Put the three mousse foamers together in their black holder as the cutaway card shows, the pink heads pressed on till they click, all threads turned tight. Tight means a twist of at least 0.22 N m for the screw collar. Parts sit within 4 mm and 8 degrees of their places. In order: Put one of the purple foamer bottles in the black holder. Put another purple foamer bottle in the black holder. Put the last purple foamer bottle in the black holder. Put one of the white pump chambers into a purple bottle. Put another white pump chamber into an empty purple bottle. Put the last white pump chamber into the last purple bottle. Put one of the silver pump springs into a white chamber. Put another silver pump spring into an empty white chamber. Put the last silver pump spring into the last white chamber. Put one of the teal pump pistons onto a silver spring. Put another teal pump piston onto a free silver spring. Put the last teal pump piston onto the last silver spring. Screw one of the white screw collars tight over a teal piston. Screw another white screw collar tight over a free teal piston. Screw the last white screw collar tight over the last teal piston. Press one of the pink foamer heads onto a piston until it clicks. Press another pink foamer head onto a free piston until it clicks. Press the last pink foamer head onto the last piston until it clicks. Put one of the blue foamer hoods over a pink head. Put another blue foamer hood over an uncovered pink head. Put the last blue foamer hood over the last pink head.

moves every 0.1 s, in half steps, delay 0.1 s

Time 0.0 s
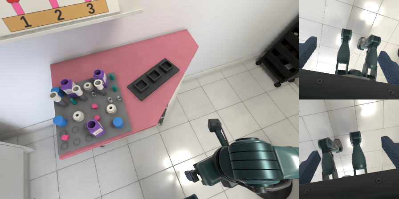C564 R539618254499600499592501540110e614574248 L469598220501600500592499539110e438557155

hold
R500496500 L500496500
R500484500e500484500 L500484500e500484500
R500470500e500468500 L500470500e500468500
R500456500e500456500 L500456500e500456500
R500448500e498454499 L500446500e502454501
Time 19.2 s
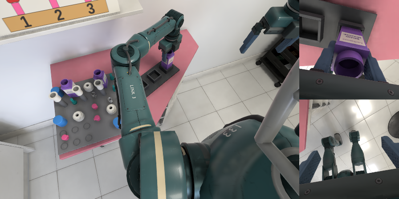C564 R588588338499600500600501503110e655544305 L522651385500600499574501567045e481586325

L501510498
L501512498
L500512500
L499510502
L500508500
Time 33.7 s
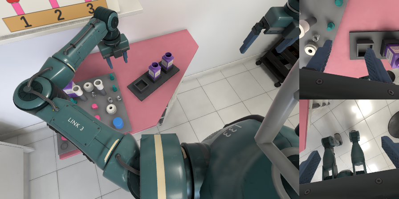C564 R588588338499600500600501503110e655544305 L461630358500600500589500546059e433579291

L396486476499516502500
L396490476500516500500
L398496474500514500500
L398502474500514500500
L398508474500514500500
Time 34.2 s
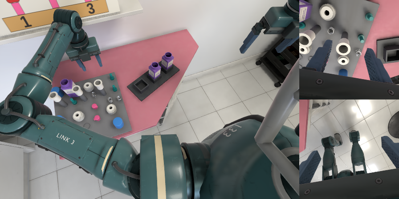C564 R588588338499600500600501503110e655544305 L431628350500600500595500532059e426579277

L396514476500516500500
L398520477500516500500
L401526477502514501500
L411530477502512501500
L430536482500510503500e501502498
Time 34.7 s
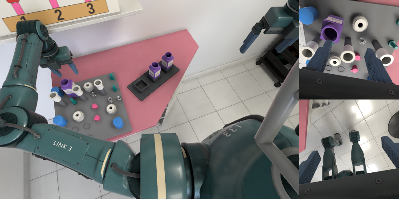C564 R588588338499600500600501503110e655544305 L406634344501600500598499520059e425582273

L453532488500508503500
L480520497
L496512499
hold
hold
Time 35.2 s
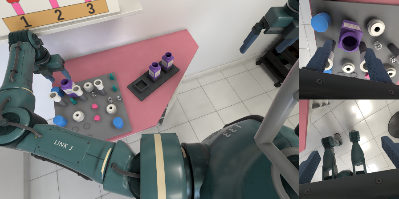C564 R588588338499600500600501503110e655544305 L400639343500600500599500516059e425582273

hold
L502518501
L502538501
L500556500
L500562500500502500500
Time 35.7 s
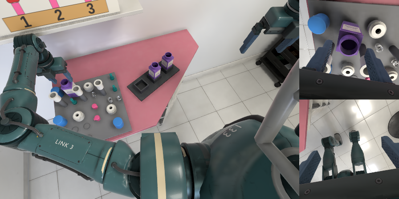C564 R588588338499600500600501503110e655544305 L400644343500600500599500516059e425583273

L500558500
L500548500
L500532500
L500518500
hold
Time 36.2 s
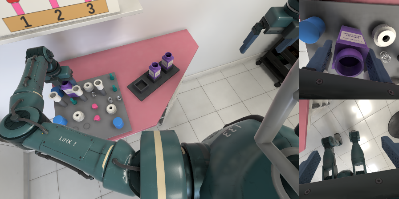C564 R588588338499600500600501503110e655544305 L400656343500600500599500515059e425586274

hold
L500500500500500500481
hold
hold
hold
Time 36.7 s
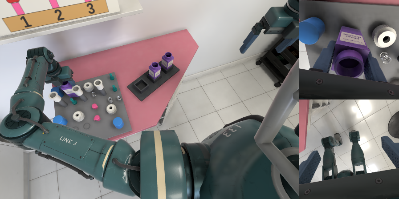C564 R588588338499600500600501503110e655544305 L400656343500600500599500515046e425587275

hold
hold
hold
L500500500500500500490
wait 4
L501476498500498500500
L501448498500496500500
L503418500500492500500
L507404501500488500500
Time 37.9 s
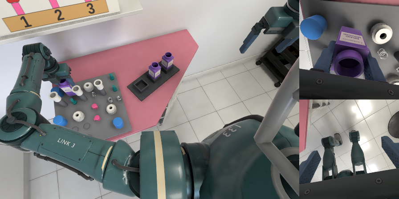C564 R588588338499600500600501503110e655544305 L400650343499600500598500517045e425585273

L513396503500486500500e501470496
L522396502498486499500
L540404504498486499500
L561422507500484500500
L584454511500484500500
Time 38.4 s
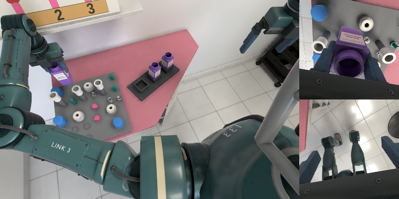C564 R588588338499600500600501503110e655544305 L407624343500600500596500530045e425579272

L599484510498486499500
L608500512498486499500
L608500512500486497500
L608500512500486497500e506494518
L608502512498486499500e510490526
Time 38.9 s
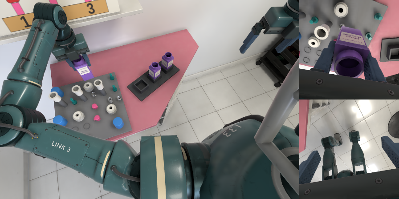C564 R588588338499600500600501503110e655544305 L433620346500600500591500542045e425578273

L608508512500484500500e512490530
L607514514500484500500
L604520511501486498500
L601530511498486499500
L598542512498484499500
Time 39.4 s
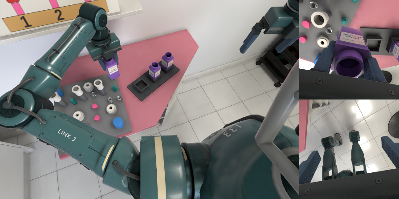C564 R588588338499600500600501503110e655544305 L460623350500600500584500554045e429577282

L594554511500484500500
L588562509501486498500e526508544
L581566508501486498500
L565562508501488498500
L546558506500492500500
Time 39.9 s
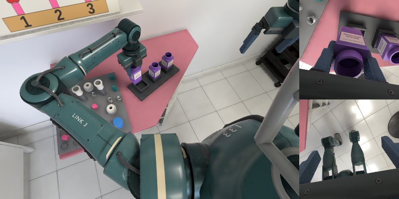C564 R588588338499600500600501503110e655544305 L485640352500600500576500565045e437580296

L524540502500496500500
L507520501
hold
hold
L500500500
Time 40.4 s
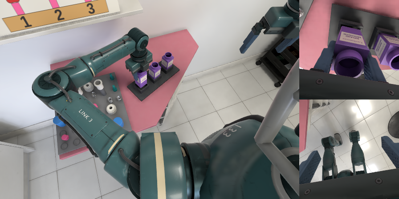C564 R588588338499600500600501503110e655544305 L488646353500600500575500567045e438582298

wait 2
L496502502501498498500
L495506503
L493510502
L496510502
L499510502
L502510501
